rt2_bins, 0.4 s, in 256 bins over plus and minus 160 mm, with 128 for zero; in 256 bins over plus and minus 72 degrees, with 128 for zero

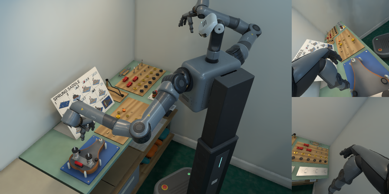R 550 -254 501, 0 0 -100, 100 0 0, 96, tips 17 -13 122, 29 106 123, 6 107 125, -18 107 121. L 283 613 173, 4 4 -100, -59 81 0, 70, tips 17 -3 124, 28 -90 125, 6 -90 124, -13 -40 66. Base. Camera -789 953 1287, 65 -44 -62, -54 -84 3

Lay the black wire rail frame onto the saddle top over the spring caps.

0 128 128 128 128 128 128 0 128 128 128 128 128 128 128 128 128 128 128 128 178 74 125 131 124 126 86 128 125 128 128 130 128 128 129 128 128 128 129 128 128 128
